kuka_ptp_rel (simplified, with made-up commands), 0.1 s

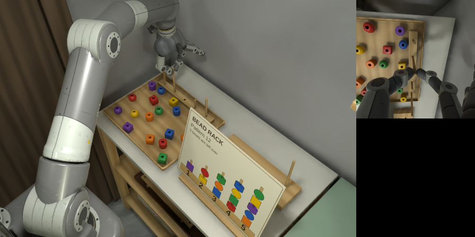R joints -27 50 -8 66 -15 70 8, 719 268 149, 8 -1 -100, 99 -12 8, 3, tips 0 -16 176, 30 122 159, 0 11 178, -30 122 159. Torso joints 721. Base. Camera -20 -485 1116, 45 45 -77, 67 -74 -5

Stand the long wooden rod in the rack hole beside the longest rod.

PTP_REL {A1 -0.02, A2 -0.22, A3 -0.04, A4 -0.13, A5 -0.14, A6 0.42, A7 -0.15}
GRIP(0.0)
SET_index({index_x 0.0, index_y -2.5, index_z 1.7})
SET_ring({ring_x 0.0, ring_y -2.7, ring_z 1.9})
